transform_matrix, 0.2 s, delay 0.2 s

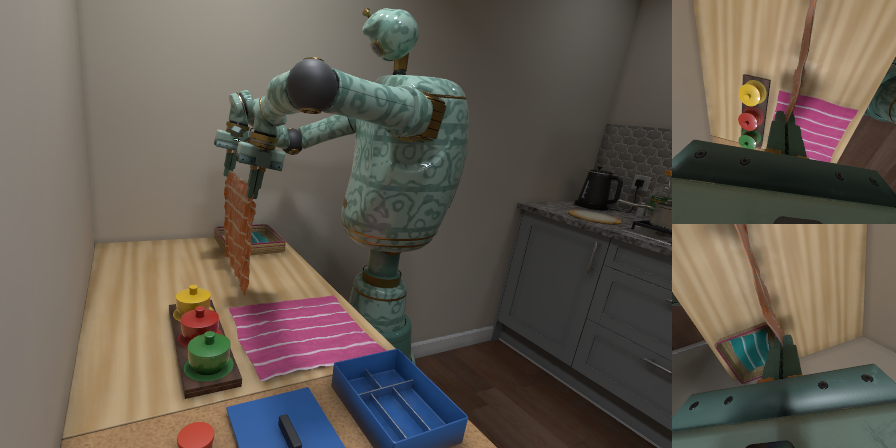R 506 -99 305, 17 5 -98, 94 29 18, 2. L 414 148 301, 16 5 -99, -95 -28 -17, 2. Base. Camera 352 1169 537, -15 -95 -28, -99 13 10
right matrix: -0.289 0.942 0.169 0.506 0.957 0.285 0.047 -0.099 -0.004 0.175 -0.984 0.305; gripper: 0.002
left matrix: 0.285 -0.945 0.158 0.414 -0.959 -0.280 0.053 0.148 -0.006 -0.167 -0.986 0.301; gripper: 0.002
base: 0.000 0.000 0.000

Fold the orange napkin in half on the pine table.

right matrix: -0.288 0.947 0.143 0.478 0.958 0.285 0.040 -0.108 -0.003 0.148 -0.989 0.279; gripper: 0.000
left matrix: 0.286 -0.949 0.129 0.387 -0.958 -0.283 0.044 0.138 -0.005 -0.136 -0.991 0.276; gripper: 0.000
